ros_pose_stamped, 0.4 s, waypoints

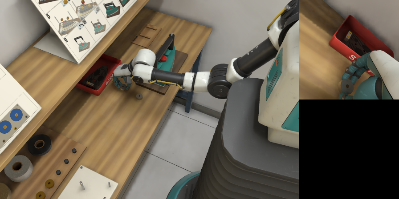R 572 -244 40, 0 0 -100, 98 -17 0, 21, tips 15 28 124, 24 65 125, 6 64 124, -10 41 57, -22 41 52. Base. Camera 231 534 1035, 16 -59 -79, -96 -28 1
pose: {position: {x: 0.5721, y: -0.2442, z: 0.0401}, orientation: {x: -0.766, y: -0.642, z: 0.001, w: 0.002}}
gripper: {position: 0.0214}
thumb: {thumb_x: 0.0149, thumb_y: 0.0281, thumb_z: 0.1237}
index: {index_x: 0.0240, index_y: 0.0648, index_z: 0.1255}
middle: {middle_x: 0.0058, middle_y: 0.0642, middle_z: 0.1244}
ring: {ring_x: -0.0100, ring_y: 0.0414, ring_z: 0.0570}
little: {little_x: -0.0215, little_y: 0.0407, little_z: 0.0519}
base: {forward: 0.0000, left: 0.0000, turn_left: 0.000}

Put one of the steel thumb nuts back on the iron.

pose: {position: {x: 0.5486, y: -0.2667, z: 0.0805}, orientation: {x: -0.681, y: -0.732, z: 0.001, w: 0.002}}
gripper: {position: 0.0066}
thumb: {thumb_x: 0.0168, thumb_y: 0.0432, thumb_z: 0.1196}
index: {index_x: 0.0220, index_y: 0.0548, index_z: 0.1225}
middle: {middle_x: 0.0064, middle_y: 0.0581, middle_z: 0.1218}
ring: {ring_x: -0.0106, ring_y: 0.0419, ring_z: 0.0566}
little: {little_x: -0.0215, little_y: 0.0415, little_z: 0.0512}
